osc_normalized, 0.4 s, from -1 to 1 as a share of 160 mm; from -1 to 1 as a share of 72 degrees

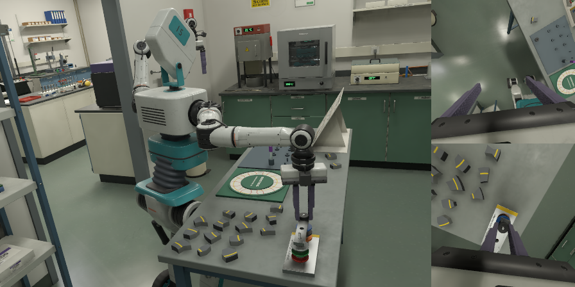R -83 -741 933, 0 1 -100, 63 -78 -1, 28. L 437 243 1277, 0 0 -100, 0 -100 0, 128. Base. Camera -918 -1236 1519, 66 67 -32, 69 -72 -10

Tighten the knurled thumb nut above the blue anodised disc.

[-0.004, 0.000, -0.005, 0.000, 0.000, 0.082, 0.32, 0.000, 0.000, 0.000, 0.000, 0.000, 0.000, -1.00, 0.000, 0.000, 0.000]
